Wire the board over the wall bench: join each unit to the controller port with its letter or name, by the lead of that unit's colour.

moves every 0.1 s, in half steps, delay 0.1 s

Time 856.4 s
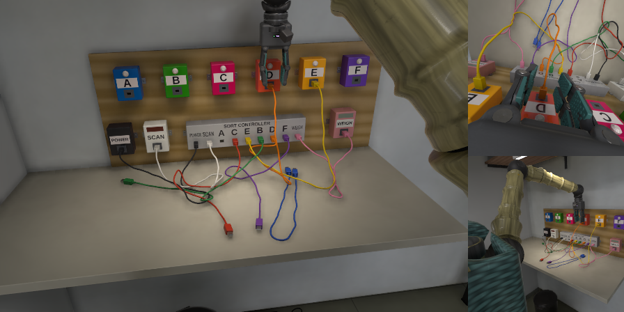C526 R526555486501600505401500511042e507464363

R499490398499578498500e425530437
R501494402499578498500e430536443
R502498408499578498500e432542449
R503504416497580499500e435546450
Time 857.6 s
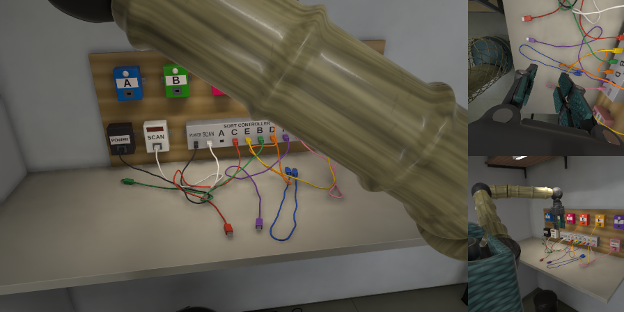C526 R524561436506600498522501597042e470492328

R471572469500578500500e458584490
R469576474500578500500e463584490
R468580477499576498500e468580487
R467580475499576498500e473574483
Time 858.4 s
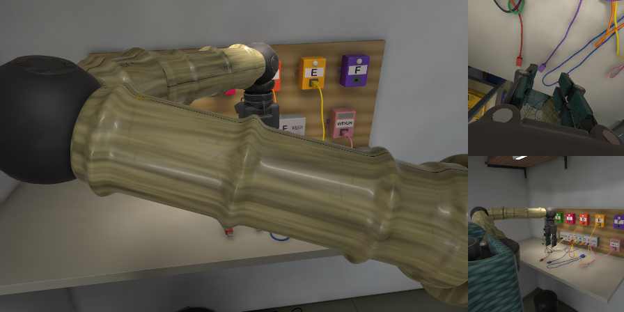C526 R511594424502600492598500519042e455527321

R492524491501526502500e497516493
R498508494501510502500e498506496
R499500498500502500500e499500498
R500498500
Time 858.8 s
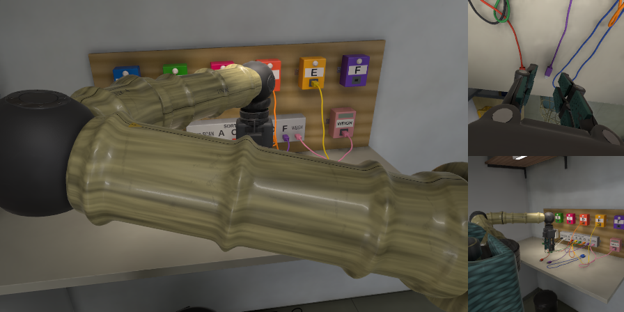C526 R509601422500600493600500496042e454532319

hold
hold
R502500499500500500486
R502516499500502500500
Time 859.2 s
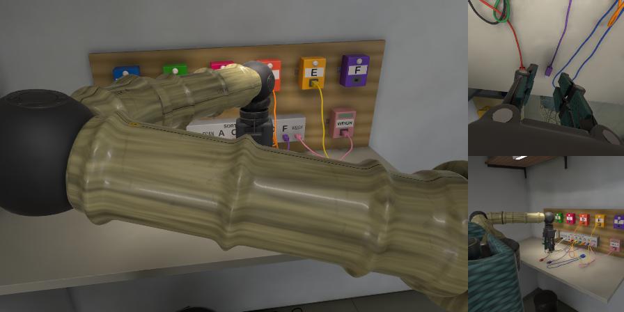C526 R509601422500600493600500496042e454532319

R505536502500506500500e497522508
R510556502503508501500e496536511
R512568503503508501500e495540513
R510568502502508499500e497536512
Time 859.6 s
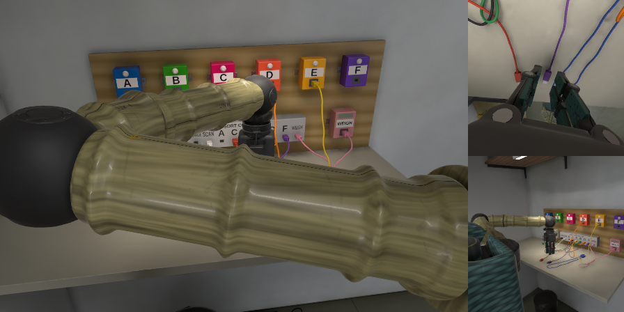C526 R511612422500600493600500491028e453539322

R509562500500506500500e497536512
R504550500501504502500e498530510
R502540499e498524505
R501528497
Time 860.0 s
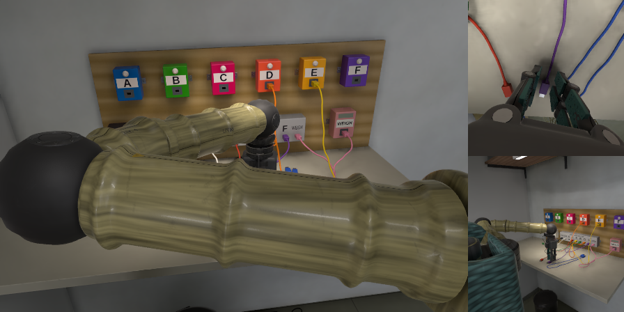C526 R512624423499600494599500487028e453545324

R501516497
hold
hold
hold
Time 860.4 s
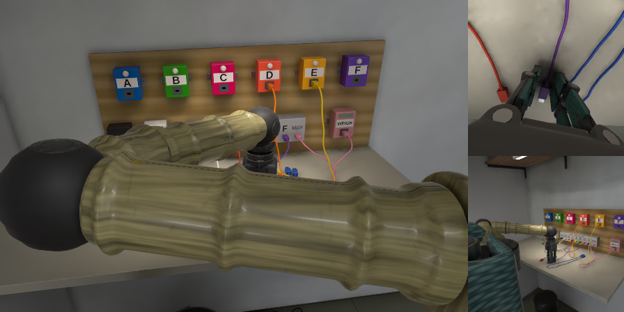C526 R512626423499600494599500487028e453546324

hold
R500500500500500500472
hold
hold
hold
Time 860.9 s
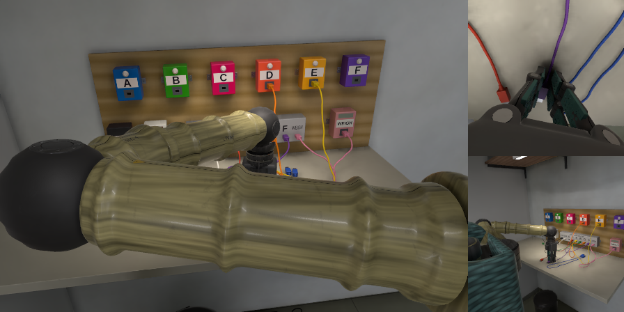C526 R512626423499600494599500487016e452546324

R503488501500494500500
R505464502500486500500e503482501
R508440503500476500500e501474497
R512422503500468500500e504458500
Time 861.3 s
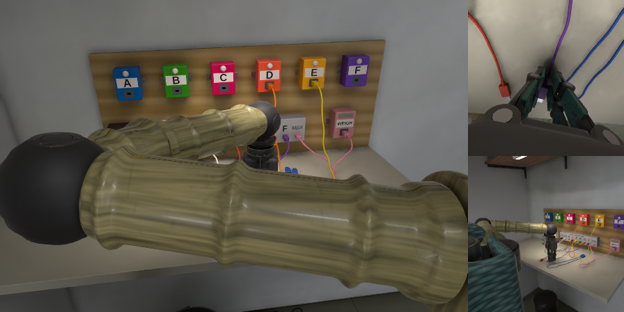C526 R512621423499600494600500495016e453544324

R513412505500462500500e507446501
R518414505500460500500e507450501
R524416509500454500500e511446510
R537422515499444498500e516440521
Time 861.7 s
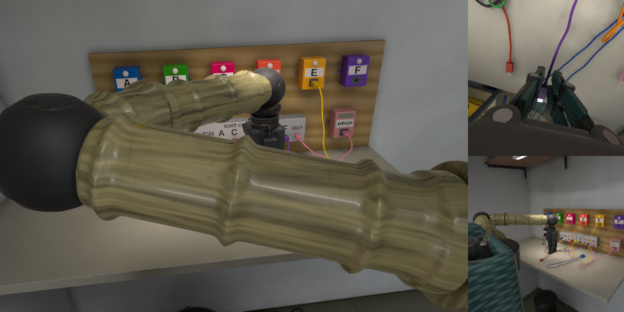C526 R516603424501600494597500524016e454534324

R547428519499436498500e519440529
R553432523500432500500e521438533
R555434522500432500500e526434535
R555434522500430500500e529432531
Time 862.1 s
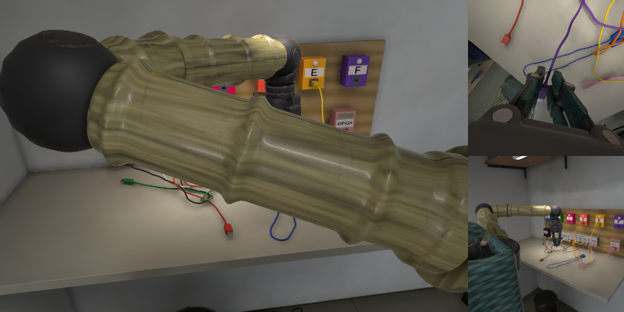C526 R526587429504600495575500566016e458521330

R558434523500430500500e532428528
R558436523500430500500e538424527
R561442526502430499500e543422529
R565452531502430499500e548424536
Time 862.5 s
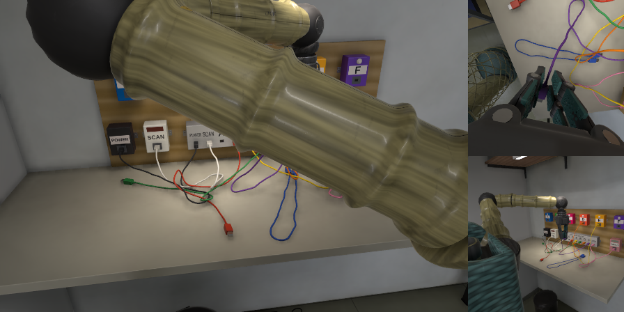C526 R538573434505600498532501595016e465504337

R570462537500432500500e554426544
R574474540500432500500e559430551
R577478541502434499500e564432548
R576476539502434499500e570430546
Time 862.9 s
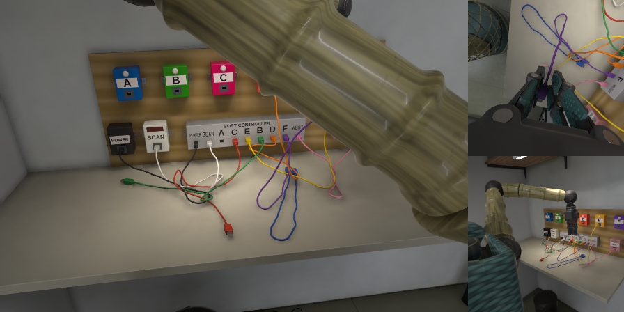C526 R554566443505600500480501598016e477488346

R576476539502434499500e576432544
R576476539502436499500e582432543
R573478543502436499500e586436543
R571480548502436499500e591442544
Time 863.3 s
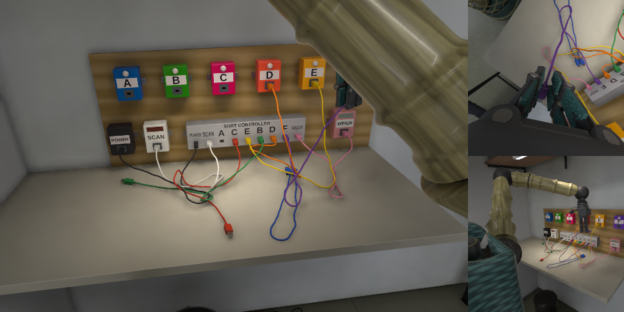C526 R570561452504600503437500577016e494472357

R566486563502434499500e599450553
R565496585502432499500e609460566
R565504600502430499500e618470577
R566506607502428499500e623480578
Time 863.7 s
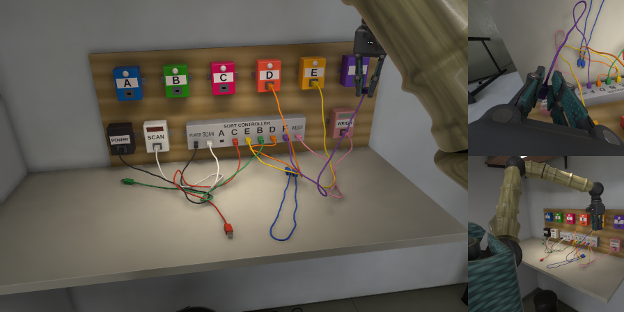C526 R585559467502600505407500537016e516461369

R558506604502434499500e615494574
R546510596502446499500e596508570
R526512580502462499500e567518558
R506512560504482500500e535522541
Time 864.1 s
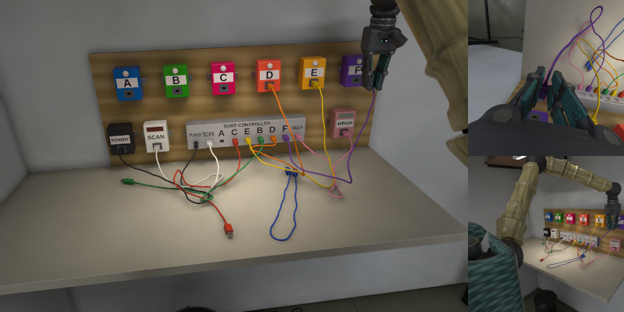C526 R597562492499600505401500490016e544461389

R499508538504494500500
R496500515
R497492499
R498490490
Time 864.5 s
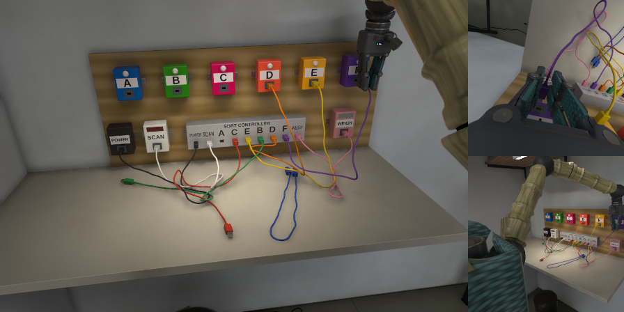C526 R597564499499600506401500487016e545462391

hold
hold
R499492487
hold
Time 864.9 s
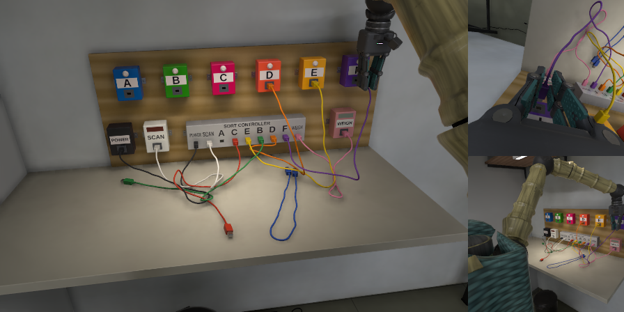C526 R597564498499600506401500487016e544460389

hold
hold
hold
R500506504
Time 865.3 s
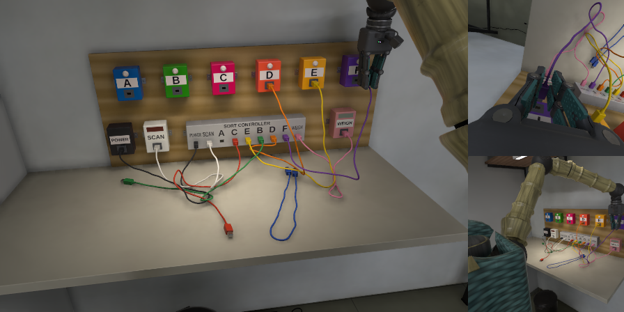C526 R596562497499600507401500487016e544460388

hold
R501508506
hold
hold
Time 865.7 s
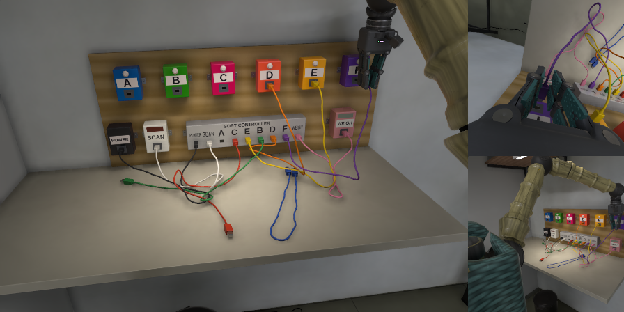C526 R596562497499600507401500487016e545462391

R501506506
hold
R501504508
R500502509
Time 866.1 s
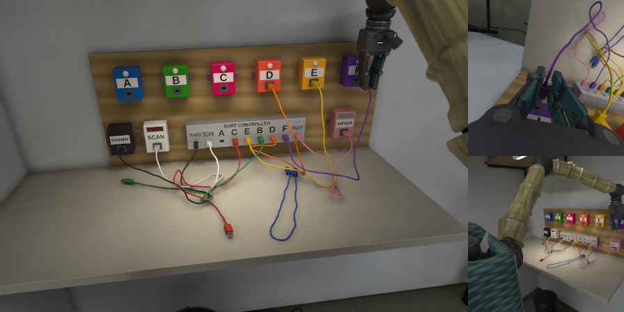C526 R596564498499600506401500487016e546464393

R499500507
R499498503500500500500
R499494503
R498494501
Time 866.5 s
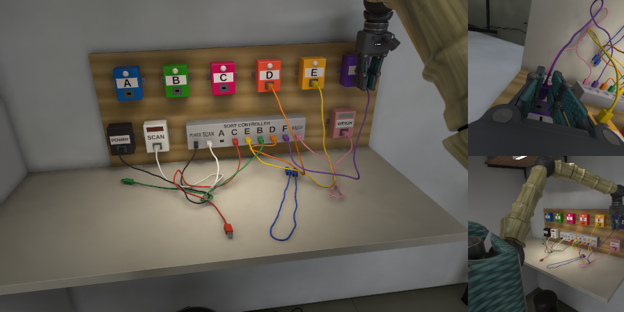C526 R596565501499600506401500487016e546464394

R498494501
R498494501
R498494501
R500496504502500499500
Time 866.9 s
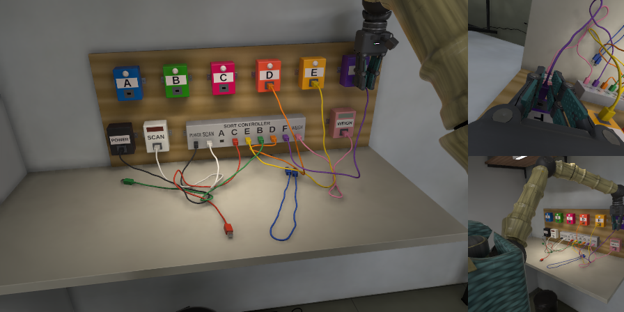C526 R596564502499600505401500487016e546464393

R501498506
R501502508
R500502509
hold
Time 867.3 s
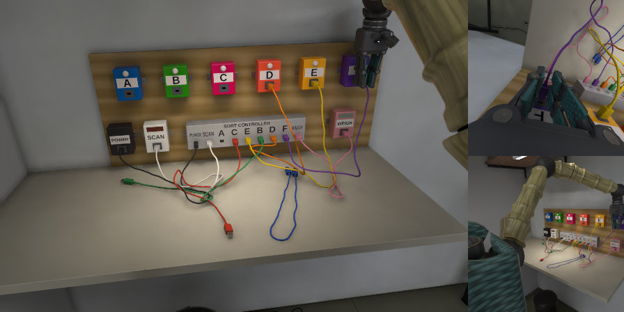C526 R596563502499600506401500487016e546465395

R498506510
R498510510
R498512512
hold
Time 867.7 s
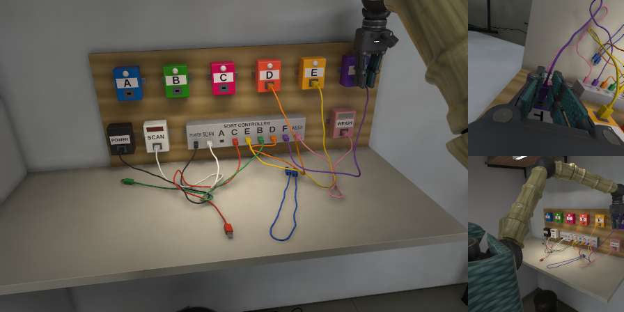C526 R596563502499600505401500487016e547467397

R499502503500500500500
hold
hold
hold
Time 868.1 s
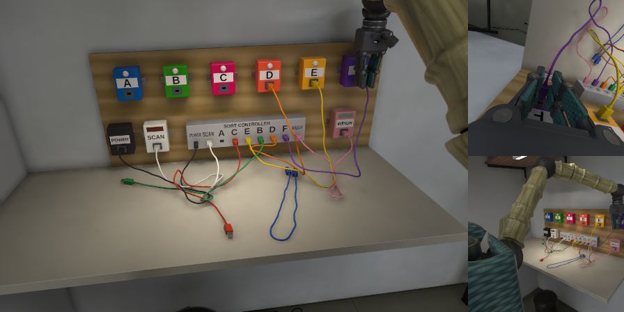C526 R596563502499600505401500487016e547466396

hold
hold
hold
R500502500
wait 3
R501500497
R501500497502500499500
hold
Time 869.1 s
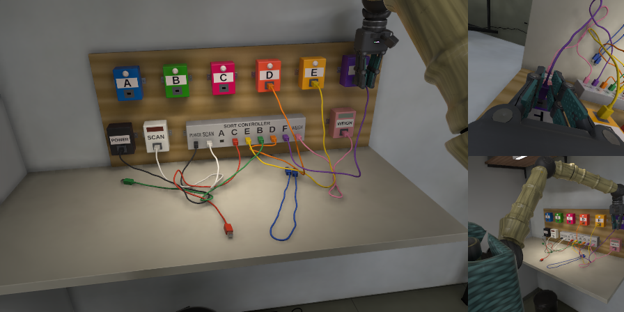C526 R596564502499600505401500487016e547466396

R501498497
hold
hold
R498498501
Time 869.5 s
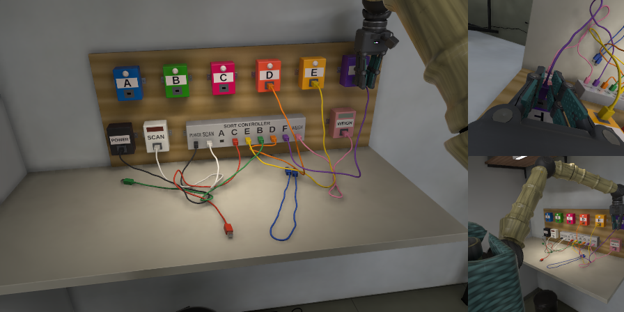C526 R596564502500600506401500487016e547466396

R497498503
R495498504
hold
hold
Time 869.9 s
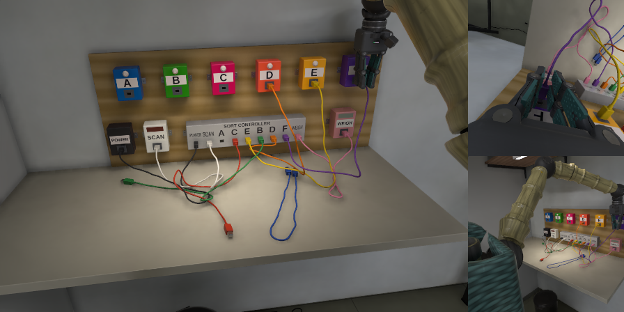C526 R596563502500600505401501487016e547466396

R502502504501500502500
R501502502
hold
hold
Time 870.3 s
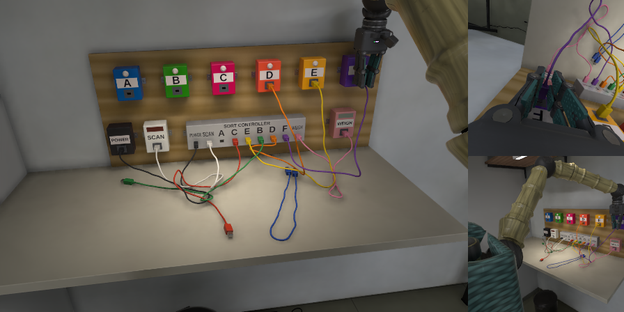C526 R596563502499600506401500487016e547466396

R501500502
R502500504
R500500504
R501498502
